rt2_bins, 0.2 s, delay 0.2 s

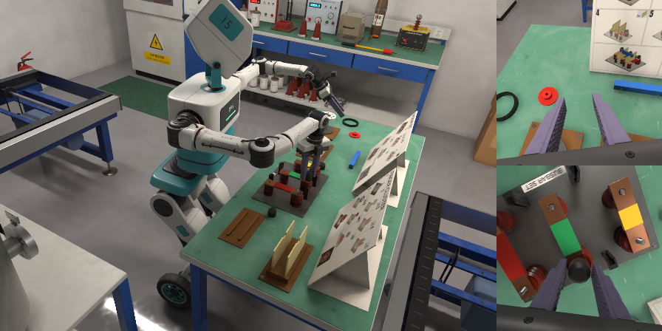R 496 11 70, 0 0 -100, 66 75 0, 41. L 555 502 155, 68 12 -72, 17 -98 0, 44. Base. Camera 627 -1262 938, -25 79 -56, 94 33 6

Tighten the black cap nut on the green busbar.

0 128 128 128 128 128 209 174 128 128 128 128 128 128 168 128 128 128
